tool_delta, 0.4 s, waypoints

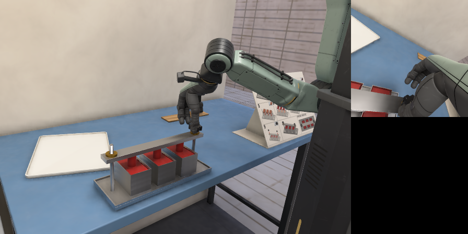R 61 298 796, 0 100 1, -30 -1 95, 52, tips 17 15 149, 31 86 150, 8 87 150, -13 49 79. Base. Camera 448, 2 33 94, 100 -6 0

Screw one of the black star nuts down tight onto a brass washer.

R484533500500500500487t507514499m500500500r500500500 B500500500
